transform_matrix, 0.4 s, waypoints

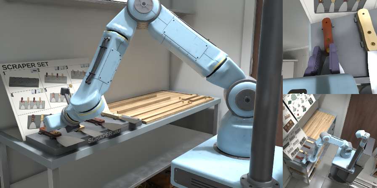R 551 342 66, 83 1 -56, 1 -100 -1, 21. Base. Camera -248 843 363, 64 -74 -20, -76 -65 0
matrix: 0.556 0.009 0.831 0.551 -0.001 -1.000 0.012 0.342 0.831 -0.007 -0.556 0.066; gripper: 0.021
base: 0.000 0.000 0.000

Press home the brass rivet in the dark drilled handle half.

matrix: 0.557 0.010 0.830 0.552 0.001 -1.000 0.012 0.351 0.830 -0.006 -0.557 0.051
